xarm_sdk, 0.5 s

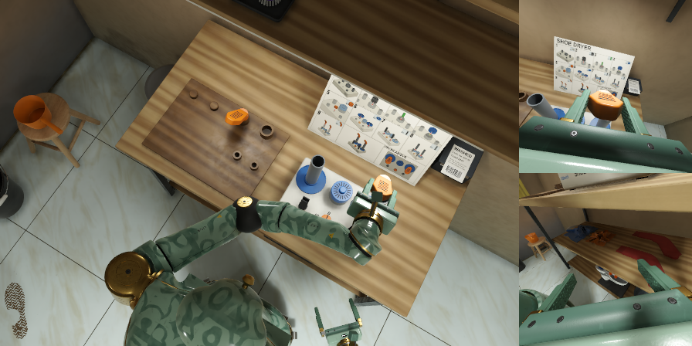R 287 -258 701, 68 63 -37, 70 -71 5, 110. L 562 -167 1173, 86 2 -51, 1 -100 -1, 54. Base. Camera 144 -47 2266, 26 15 -95, 51 -86 0
right.set_servo_cartesian([286.8, -258.4, 701.5, 172.5, -67.8, 51.3])
right.set_gripper_position(850)
left.set_servo_cartesian([561.8, -166.5, 1173.1, -178.8, -59.4, -0.4])
left.set_gripper_position(416)
base.move(0.0, 0.0, 0.0)

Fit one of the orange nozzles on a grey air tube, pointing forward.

right.set_servo_cartesian([286.8, -258.1, 701.8, 172.4, -67.8, 51.4])
left.set_servo_cartesian([554.4, -189.6, 1167.7, -179.5, -58.9, 0.3])
left.set_gripper_position(339)
base.move(0.0, -0.1, 0.0)
